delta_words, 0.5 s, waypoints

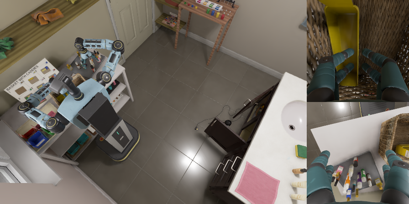R -604 1178 991, 4 100 -5, -74 0 -68, 112, tips 19 -66 131, 19 66 131, -19 66 131, -19 -66 131. L -860 1368 771, -2 100 1, 72 3 -70, 15, tips 19 16 130, 19 -16 131, -19 -16 131, -19 16 131. Base. Camera 2210, -3 90 44, 100 3 0

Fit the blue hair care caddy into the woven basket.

R right 0 tipaway 0t500500500i500500500m500500500r500500500 L left 18 up 99 near 44 ccw 2 open 2t500501500m500500500r500500500 B500500500
